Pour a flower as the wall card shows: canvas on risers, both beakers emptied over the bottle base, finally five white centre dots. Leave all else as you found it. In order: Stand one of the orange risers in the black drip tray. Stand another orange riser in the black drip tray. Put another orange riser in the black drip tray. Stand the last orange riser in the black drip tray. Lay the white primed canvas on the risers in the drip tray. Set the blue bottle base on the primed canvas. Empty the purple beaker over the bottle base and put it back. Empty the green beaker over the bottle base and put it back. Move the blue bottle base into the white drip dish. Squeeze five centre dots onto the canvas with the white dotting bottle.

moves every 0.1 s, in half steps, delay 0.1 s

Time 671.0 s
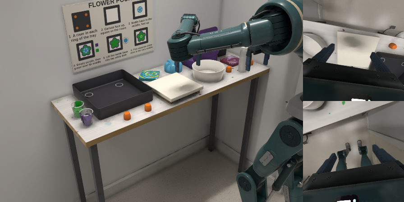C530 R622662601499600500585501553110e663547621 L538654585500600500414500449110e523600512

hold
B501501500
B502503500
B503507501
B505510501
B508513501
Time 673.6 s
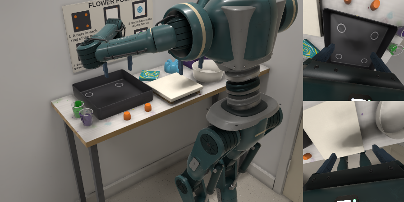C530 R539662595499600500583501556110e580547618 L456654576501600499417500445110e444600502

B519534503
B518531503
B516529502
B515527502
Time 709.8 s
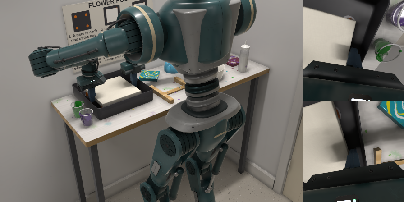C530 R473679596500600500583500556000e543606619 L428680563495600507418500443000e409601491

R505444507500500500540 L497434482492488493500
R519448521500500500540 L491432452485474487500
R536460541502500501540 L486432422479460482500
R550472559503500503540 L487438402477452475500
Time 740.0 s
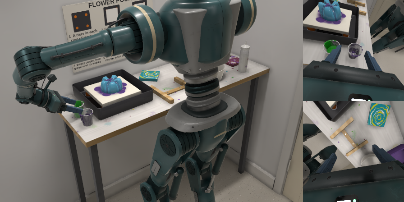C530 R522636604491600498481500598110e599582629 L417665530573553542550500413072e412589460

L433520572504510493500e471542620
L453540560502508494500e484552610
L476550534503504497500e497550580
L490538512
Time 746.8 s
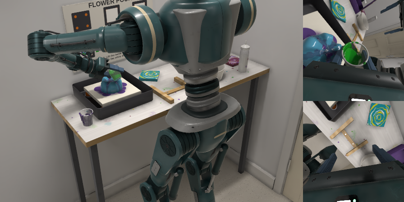C530 R522636604491600498481500598110e599582629 L460655580582544536556430456050e407590498

hold
hold
hold
hold
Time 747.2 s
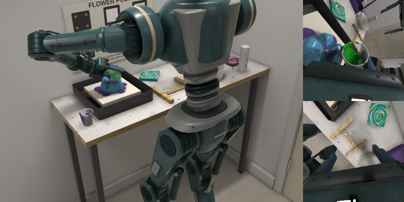C530 R522636604491600498481500598110e599582629 L460655580582544536556430456050e407590498

hold
hold
hold
hold
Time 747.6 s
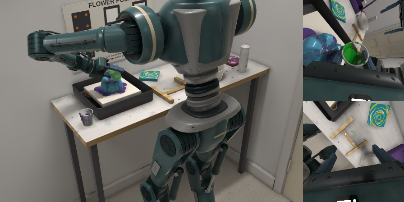C530 R522636604491600498481500598110e599582629 L460655580582544536556430456050e407590498

hold
hold
hold
hold
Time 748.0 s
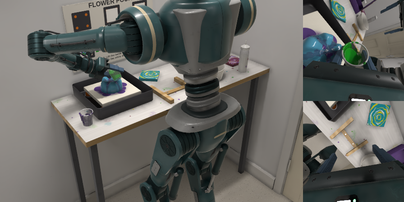C530 R522636604491600498481500598110e599582629 L460655580582544536556430456050e407590498

hold
hold
hold
hold
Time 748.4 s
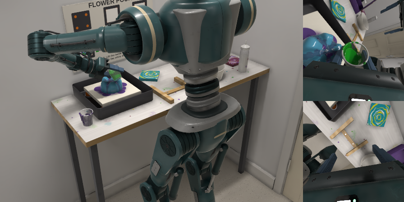C530 R522636604491600498481500598110e599582629 L460655580582544536556430456050e407590498

hold
hold
hold
hold
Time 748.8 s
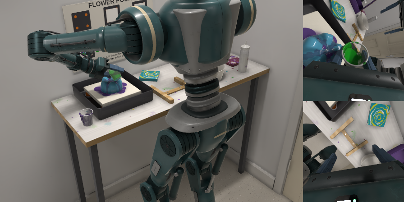C530 R522636604491600498481500598110e599582629 L460655580582544536556430456050e407590498

hold
hold
hold
hold
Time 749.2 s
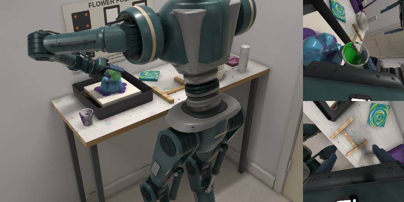C530 R522636604491600498481500598110e599582629 L460655580582544536556430456050e407590498

hold
hold
hold
hold
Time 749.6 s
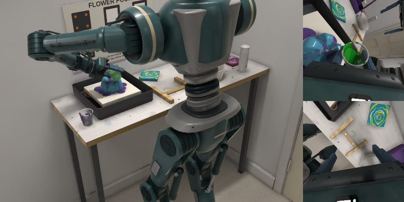C530 R522636604491600498481500598110e599582629 L460655580582544536556430456050e407590498

L501500498492500493500
L503498500485500487500
L503498500482500484500
L503498500480500483500
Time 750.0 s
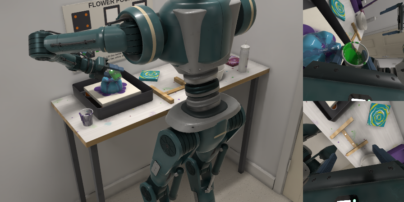C530 R522636604491600498481500598110e599582629 L461655580585541533552424461050e407590499

L501500498480500483500
L500500500482500484500e504502520
L500496500482500484500
L500494500483500486500
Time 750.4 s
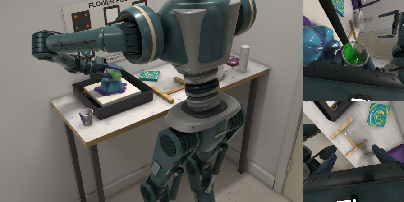C530 R522636604491600498481500598110e599582629 L461655580590534527541412474050e408591504

L500498500489500491500
hold
hold
hold
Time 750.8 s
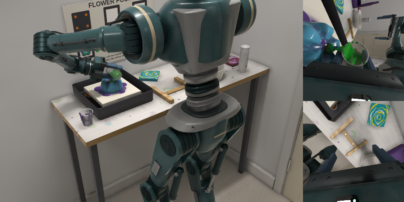C530 R522636604491600498481500598110e599582629 L461654580591531526537410479050e409592506

hold
hold
hold
L500496500494500495500
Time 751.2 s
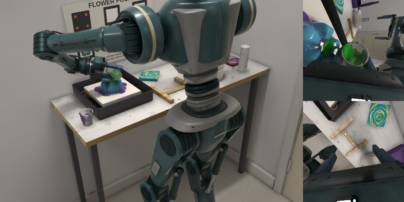C530 R522636604491600498481500598110e599582629 L461654580591531526537410478050e409592506

L500494500486500488500
L499496502483500486500
L499496502483500486500
L499494502483500486500
